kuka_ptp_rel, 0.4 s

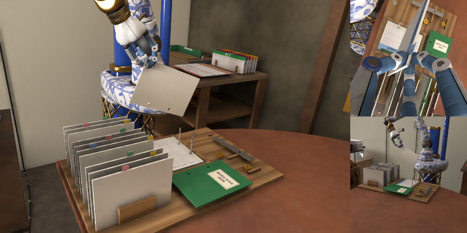R joints 72 17 34 102 17 85 -35, 367 -153 361, 0 57 -82, 99 -11 -8, 0, tips 0 -10 147, 6 4 145, -4 4 145. Torso joints 549. Base. Camera 1071 -516 524, -77 51 -39, 53 84 6

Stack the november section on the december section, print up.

PTP_REL {A1 -0.99, A2 0.89, A3 -4.61, A4 1.88, A5 2.87, A6 3.17, A7 18.57}
GRIP(27.9)
SET_index({index_x -1.1, index_y -1.2, index_z -0.2})
